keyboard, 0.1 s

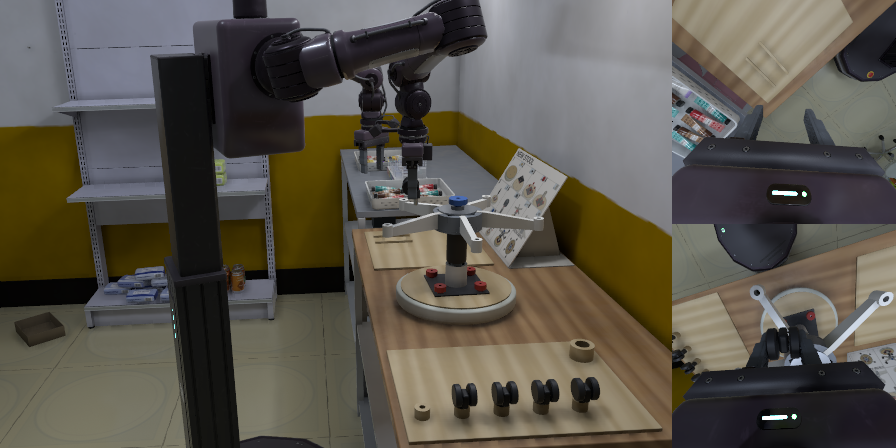R 169 391 1474, 0 100 1, 13 -1 99, 37. L 100 442 1970, 0 100 0, -73 0 -69, 59. Base. Camera 693, -1 30 95, 100 3 0

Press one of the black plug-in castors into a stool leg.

R> a2 f1 w27 e6 x10
